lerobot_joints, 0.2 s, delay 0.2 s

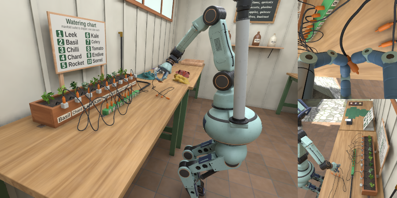R joints 26 5 123 57 53 91, 403 -34 131, 33 51 -79, -82 -25 -51, 6, tips 0 -8 131, 13 8 133, -9 1 131. Torso joints 186. Base. Camera 59 1074 418, 32 -88 -35, -93 -36 6
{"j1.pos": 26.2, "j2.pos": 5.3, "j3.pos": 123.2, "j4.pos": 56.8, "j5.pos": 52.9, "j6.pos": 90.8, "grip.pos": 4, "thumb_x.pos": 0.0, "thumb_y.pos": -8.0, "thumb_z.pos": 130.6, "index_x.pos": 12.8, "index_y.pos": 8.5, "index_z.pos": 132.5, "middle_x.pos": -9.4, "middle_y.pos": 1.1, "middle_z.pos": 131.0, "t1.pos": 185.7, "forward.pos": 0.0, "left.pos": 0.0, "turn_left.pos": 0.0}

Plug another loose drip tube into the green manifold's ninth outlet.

{"j1.pos": 26.6, "j2.pos": 15.8, "j3.pos": 117.9, "j4.pos": 77.2, "j5.pos": 64.5, "j6.pos": 48.3, "grip.pos": 0, "thumb_x.pos": 0.0, "thumb_y.pos": -2.3, "thumb_z.pos": 126.5, "index_x.pos": 0.0, "index_y.pos": -0.1, "index_z.pos": 123.7, "middle_x.pos": 1.9, "middle_y.pos": -1.1, "middle_z.pos": 123.1, "t1.pos": 185.7, "forward.pos": 0.0, "left.pos": 0.0, "turn_left.pos": 0.0}
